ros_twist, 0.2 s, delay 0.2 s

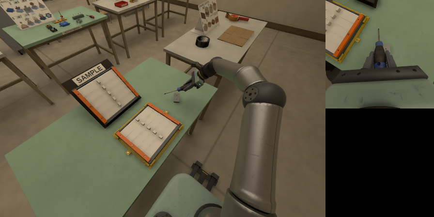R 539 466 129, -34 50 -79, 83 56 1, 33. Base. Camera -11 197 712, 45 38 -81, 64 -77 0

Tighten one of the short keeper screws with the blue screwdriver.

twist: {linear: {x: -0.061, y: 0.001, z: 0.051}, angular: {x: -0.26, y: -0.25, z: 0.59}}
gripper: {position: 0.023}
cmd_vel: {linear: {x: 0.000, y: 0.000}, angular: {z: 0.00}}
